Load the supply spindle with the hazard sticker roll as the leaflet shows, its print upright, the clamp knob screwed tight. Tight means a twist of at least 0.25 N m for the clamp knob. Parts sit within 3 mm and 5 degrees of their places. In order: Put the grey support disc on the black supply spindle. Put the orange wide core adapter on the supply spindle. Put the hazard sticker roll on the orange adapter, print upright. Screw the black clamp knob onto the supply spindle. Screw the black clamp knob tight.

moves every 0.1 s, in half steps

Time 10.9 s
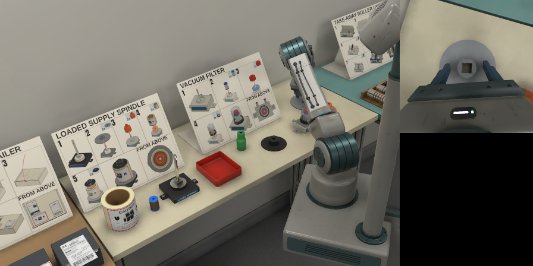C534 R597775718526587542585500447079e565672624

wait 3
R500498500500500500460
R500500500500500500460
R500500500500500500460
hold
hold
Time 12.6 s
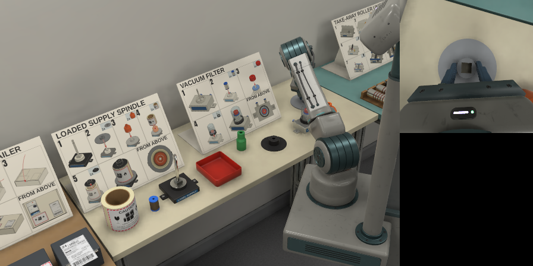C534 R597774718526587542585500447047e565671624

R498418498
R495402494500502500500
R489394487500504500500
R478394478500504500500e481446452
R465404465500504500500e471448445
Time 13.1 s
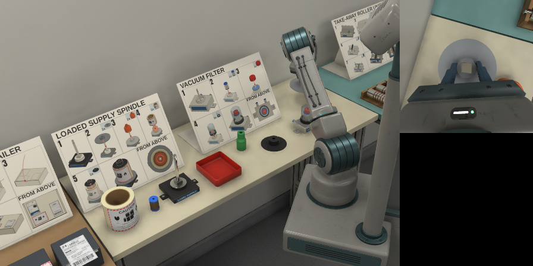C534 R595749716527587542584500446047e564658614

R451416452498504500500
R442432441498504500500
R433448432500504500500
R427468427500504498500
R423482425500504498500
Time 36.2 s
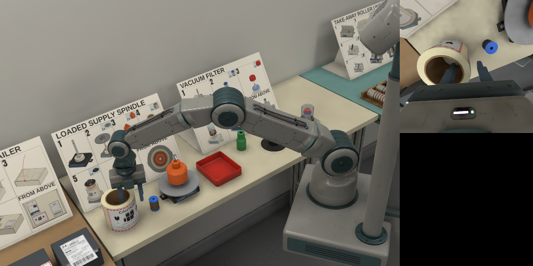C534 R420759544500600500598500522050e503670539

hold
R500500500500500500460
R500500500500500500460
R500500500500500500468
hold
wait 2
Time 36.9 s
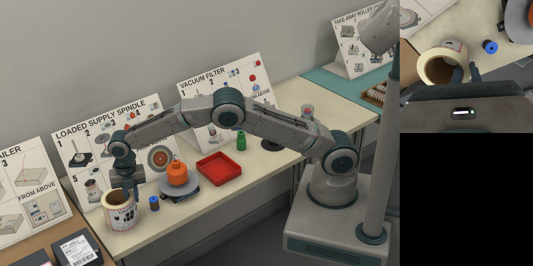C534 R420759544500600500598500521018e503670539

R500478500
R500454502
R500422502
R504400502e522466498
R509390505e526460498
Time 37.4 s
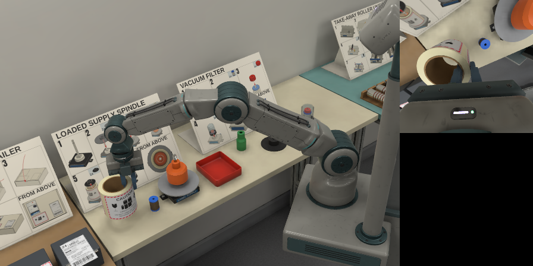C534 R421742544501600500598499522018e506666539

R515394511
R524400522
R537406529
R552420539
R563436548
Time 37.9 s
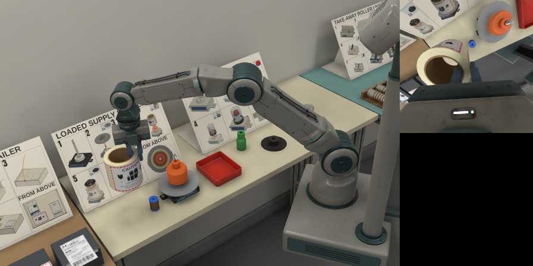C534 R431719551500600500598500521018e516653542

R574458557
R578474561
R582486563
R582494563
R582496563
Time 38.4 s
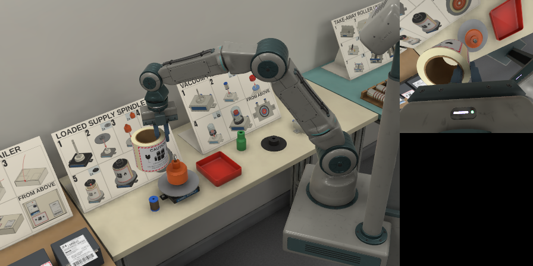C534 R452715568501600500598500521018e534639547

R580496561
R569496554
R554496543e538482502
R537496529
R524496516
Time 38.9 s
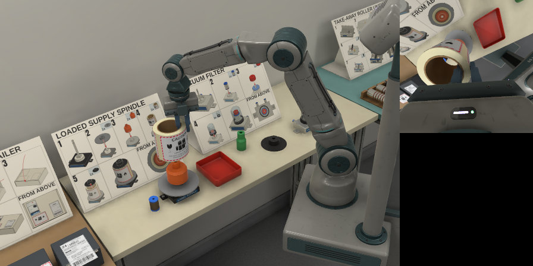C534 R467715579501600500598499521018e546632550

R511496509
hold
hold
hold
hold
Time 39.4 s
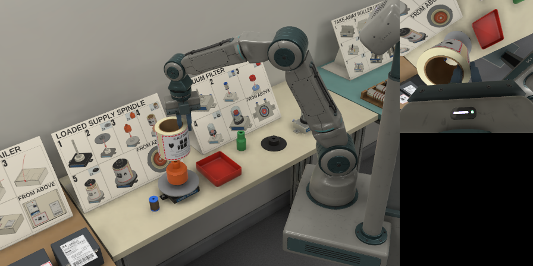C534 R467715580501600500598499521018e547632550

R500516500498500504500
R498536502
R498556502
R498566500
R500558500
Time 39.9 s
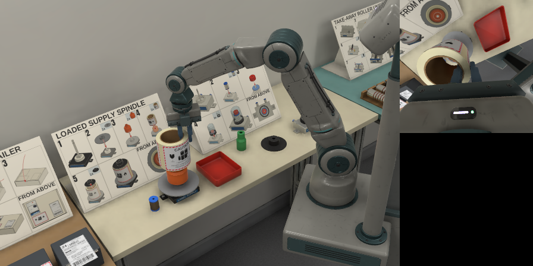C534 R467728580500600499598500521018e543634551

R502542500
R502530500
R500532500500500502500
R500540500
R500550500
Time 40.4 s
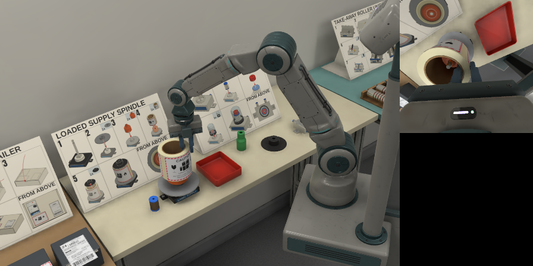C534 R467739580500600500598500522018e539636552

R500550500
R500546500
R500534500
R500520500
R500506500
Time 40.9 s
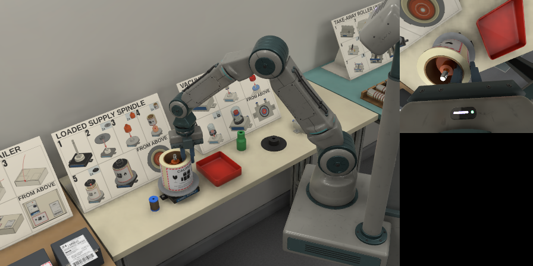C534 R467749580500600500598500522018e534639553

hold
hold
R502500502500500500514
hold
R500500500
hold
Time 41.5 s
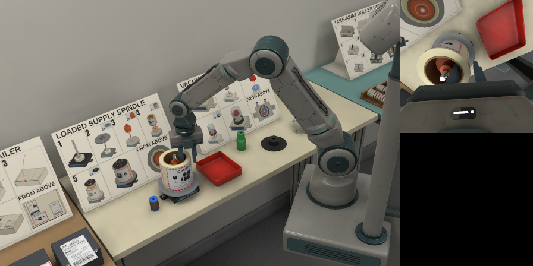C534 R467749580500600500598500522032e534639553

R500490500
R502468500
R502446500
R500432500e527482487
R498444500
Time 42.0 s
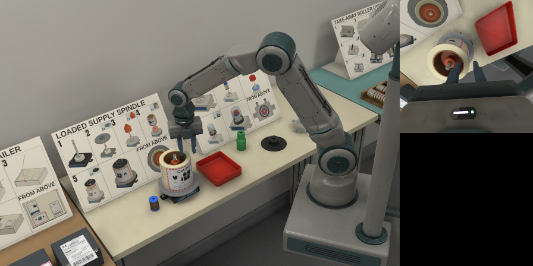C534 R467737580499600500598501521032e539636552

R500474498
hold
R500500500
hold
R509496507500502500536
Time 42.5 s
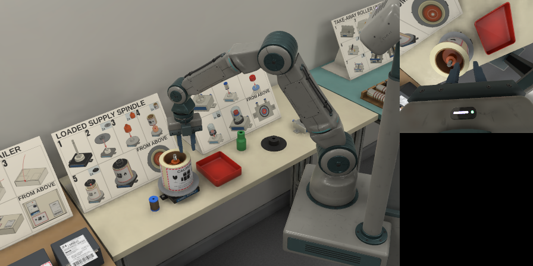C534 R467736580500600500598500521032e540635551

R526492520500504500500
R548490536500508500500
R569494550500512500500
R582496561500516500500
R586498564500518500500
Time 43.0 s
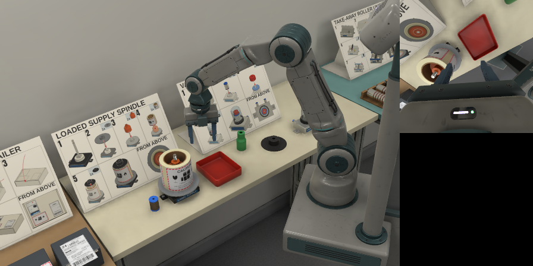C534 R483734592499600500599501511068e549631553

R588500564500520500500
R589500566500520500500
R587500566500520498500
R587500566500518498500
R586500564500518498500
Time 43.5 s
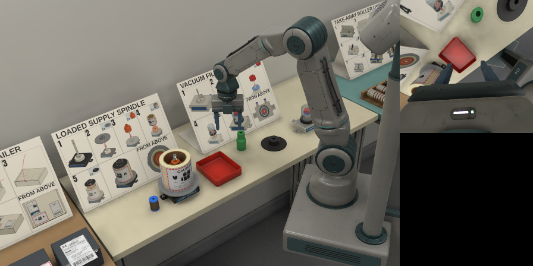C534 R507734609499600499600501493068e559628557

R588500564502518500500
R588500564502520500500
R586500564500520500500
R584506564500518500500
R584514564500518498500
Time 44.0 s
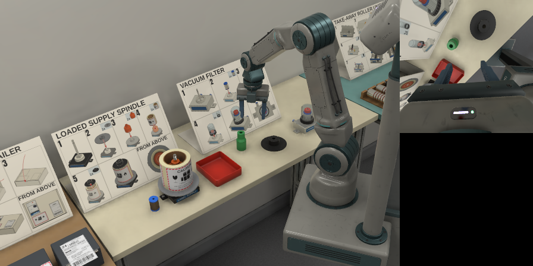C534 R530735626499600500597501476068e565627561

R582528563500520498500
R576546559502520500500e476516540
R565566550502518500500
R552582537500518500500
R539592526500518500500
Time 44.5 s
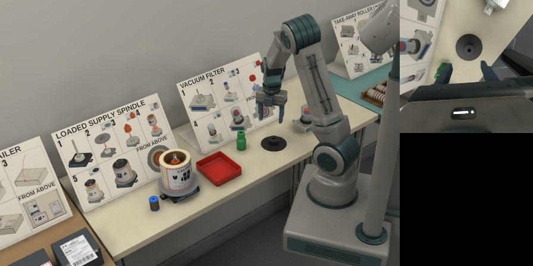C534 R548751639499600499591500459068e559632573

R524594518502516498500
R511582509502512498500
R504562504
R502536502
R500514500
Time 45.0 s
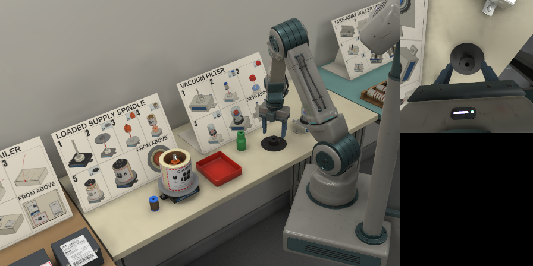C534 R550768641500600500588500453068e553640586

hold
hold
hold
hold
R499504494500506500500
R499510490500514500500
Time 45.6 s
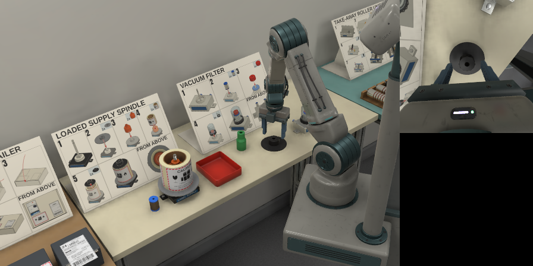C534 R550768640500600500587500451068e552640586

R499524492500516500500
R500532496500514500500
R500534500e486518519
R500526500e490516517
R500514500e495508511
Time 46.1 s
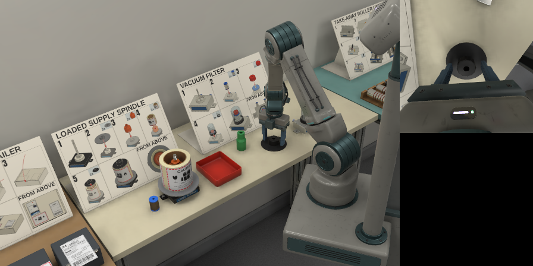C534 R550776640500600500583500444068e549644590

R500504500500502502500e498502504
hold
R500500498500500500500
hold
R500500500500500500460
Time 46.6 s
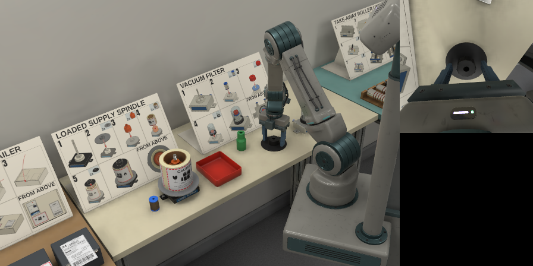C534 R550776639500600500583500444068e549644590

hold
hold
hold
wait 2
R500476500
R500448500500498500500
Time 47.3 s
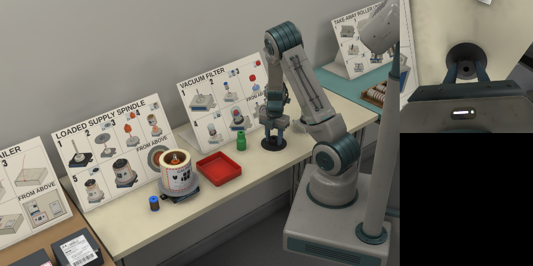C534 R550774640500600500582500443042e549643589

R498418498500492500500
R495400494500482500500
R487392487500472500500
R476396476500466500500
R461406466500462498500
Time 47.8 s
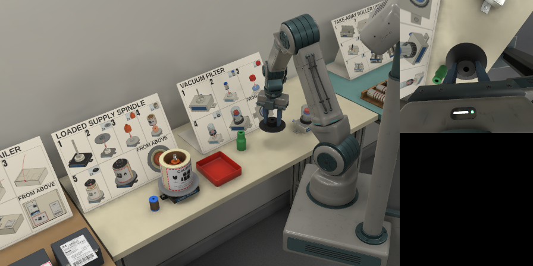C534 R547749637499600501592501460042e560631572

R448418455498462498500
R434436444498462500500
R426452437500462500500
R421470431500462500500
R417484427498462500500
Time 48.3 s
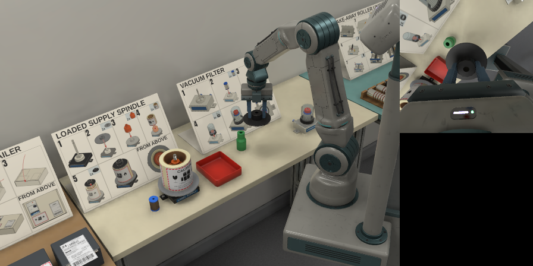C534 R529733622500600501600500494042e568626558

R417494427498462500500
R415498428500462500500
R417500425500462502500
R417500425500462502500
R417500427498462500500
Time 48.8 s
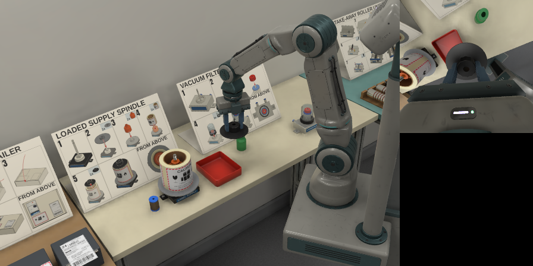C534 R507733602500600500596500529042e564626555

R415500428498462500500
R415500428500462500500e460510486
R417498427500462502500
R417498425500460502500
R419500429498462500500
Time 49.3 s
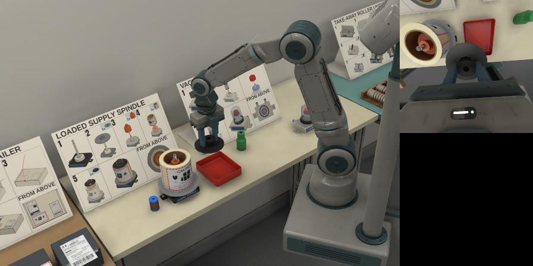C534 R484732583500600500579500561042e554629552

R428500436498470500500
R439500447500478502500
R458498464500488502500
R474498476
R487500489
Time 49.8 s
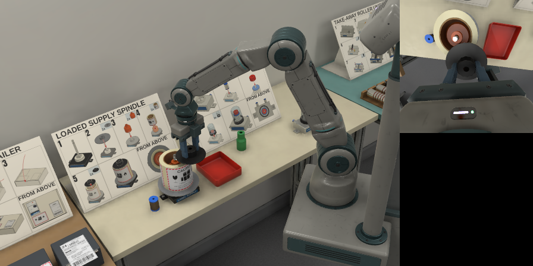C534 R470732571500600500568500574042e546633550

hold
R500500500500498500500
hold
R500498502500500500500
hold
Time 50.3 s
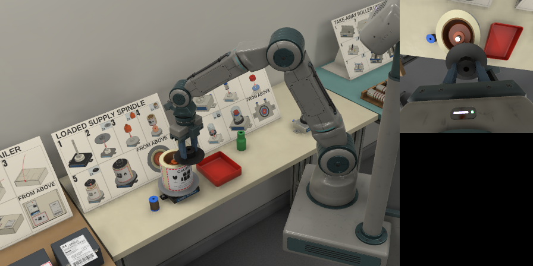C534 R469733570500600500567500574042e545633550

hold
R500500500
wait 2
R487500507500494500500
R471500515500486500500
R462500520500478500500
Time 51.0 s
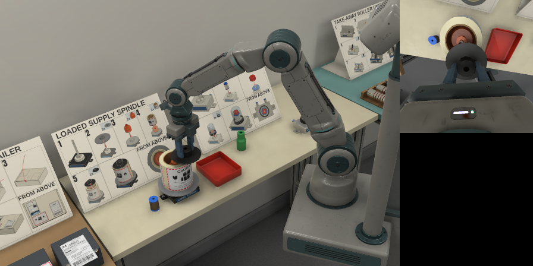C534 R465733572500600500562500578042e543634551

R460502522500472500500
R462500520500470500500
R467502517500476500500
R475506514500486502500
R481510510500494502500
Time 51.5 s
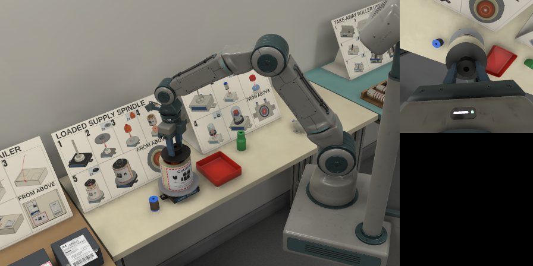C534 R457734577500600500545500589042e535639555

R488512505
R496514502500498500500
R502516500
R502516500
hold
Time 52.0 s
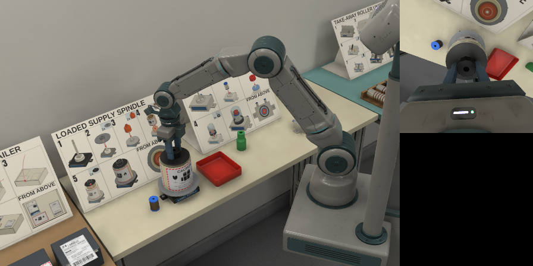C534 R456738577500600500544500590042e533640556

hold
R500502500500516500500
R500502500500532500500
R500502500500554500500
R500502500500572500500
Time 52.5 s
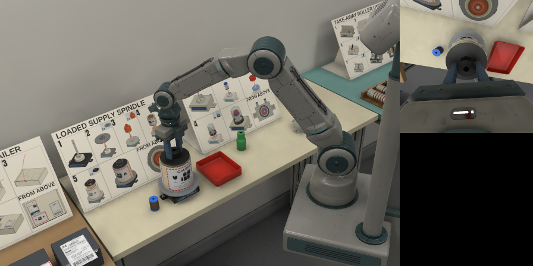C534 R456738577500600500568500573042e532640555

R500502500500590498500
R500502500500602498500
R500502500500608498500
R500502500500608498500
R500502500500608498500
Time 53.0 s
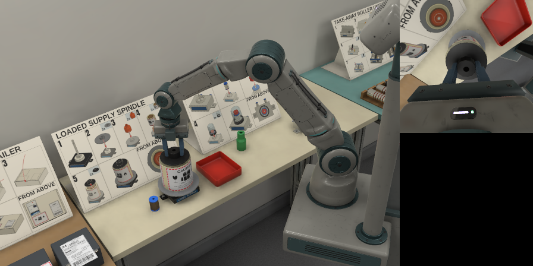C534 R456738577499600500599501488042e531641550

R500502500498608498500
R502502500498608498500
R502502500498606498500e487508471
R502502500498606498500
R502502500496608498500
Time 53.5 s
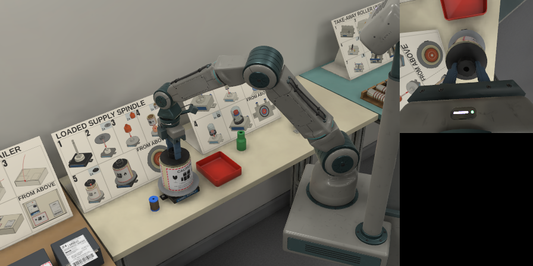C534 R456738577499600501545502411042e529642542

R502502500496608498500
R502502500496608498500
R502502498496606498500e485514473
R502502498496606500500
R502502498496608500500
